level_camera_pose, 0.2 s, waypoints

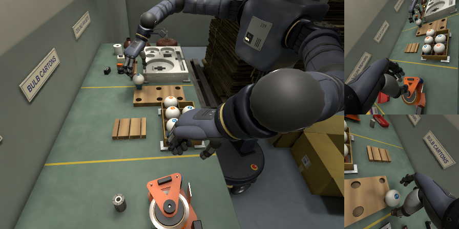R -150 442 792, 0 100 0, -64 0 -77, 78, tips 15 0 124, 24 93 126, 6 93 126, -10 40 66, -22 39 60. L 62 321 246, 0 100 0, 77 0 -63, 27, tips 15 -26 124, 21 -68 125, 4 -68 125, -13 -68 122, -27 -71 109. Camera 574, 2 67 74, 100 -4 0
R463610448500600500436500423078t500500500i500500500m500500500r500500500l500500500 L516580311500600500577500437027t500500500i500500500m500500500r500500500l500500500

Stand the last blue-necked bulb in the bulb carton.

R463611448500600500436500423078i500501500r500501500 L516580311500600500577500437026
